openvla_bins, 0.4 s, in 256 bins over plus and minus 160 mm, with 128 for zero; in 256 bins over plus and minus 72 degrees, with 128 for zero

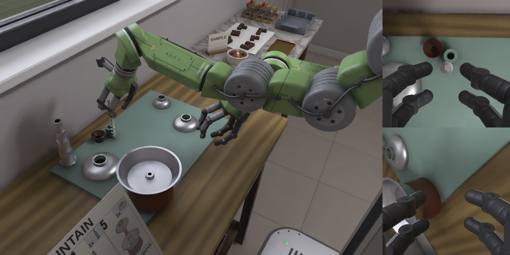R 52 19 951, -64 67 37, 72 38 58, 42, tips 18 -29 146, 18 29 146, -18 29 147, -18 -29 146. L -233 -65 1003, -36 58 74, 51 -54 67, 30, tips 18 22 147, 18 -23 147, -18 -23 147, -18 23 147. Base. Camera 765, 5 -76 -64

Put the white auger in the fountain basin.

128 128 128 128 128 128 84 128 128 128 128 128 128 128 128 128 128 128 128 128 129 128 128 128 128 30 128 123 128 128 133 128 128 133 128 128 123 128 128 128 128
